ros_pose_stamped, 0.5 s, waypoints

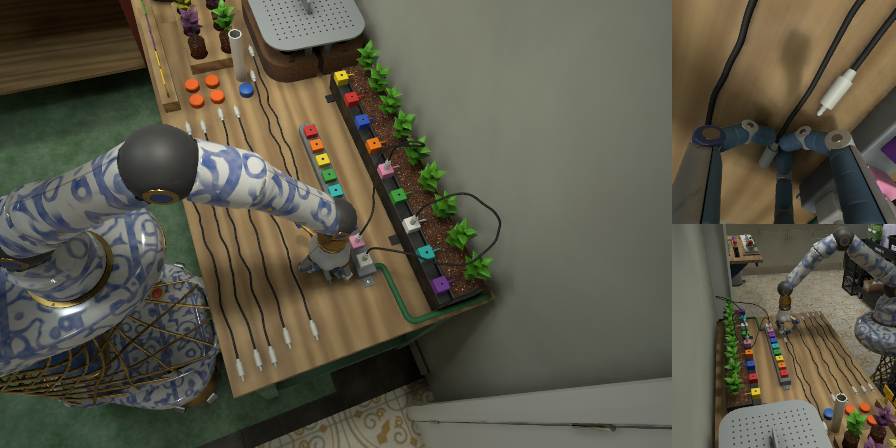R 554 -126 -1, 0 0 -100, 100 -1 0, 9, tips 0 -18 132, 3 2 132, -14 8 132. Base. Camera 379 -405 929, 23 36 -90, 93 -35 9
pose: {position: {x: 0.5542, y: -0.1262, z: -0.0010}, orientation: {x: 0.710, y: 0.704, z: -0.001, w: 0.001}}
gripper: {position: 0.0093}
thumb: {thumb_x: 0.0000, thumb_y: -0.0183, thumb_z: 0.1321}
index: {index_x: 0.0028, index_y: 0.0019, index_z: 0.1323}
middle: {middle_x: -0.0142, middle_y: 0.0081, middle_z: 0.1322}
base: {forward: 0.0000, left: 0.0000, turn_left: 0.000}

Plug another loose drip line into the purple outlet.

pose: {position: {x: 0.5540, y: -0.1266, z: -0.0011}, orientation: {x: 0.710, y: 0.704, z: -0.002, w: 0.000}}
gripper: {position: 0.0061}
thumb: {thumb_x: 0.0000, thumb_y: 0.0021, thumb_z: 0.1192}
index: {index_x: -0.0188, index_y: -0.0109, index_z: 0.1080}
middle: {middle_x: 0.0096, middle_y: -0.0050, middle_z: 0.1119}
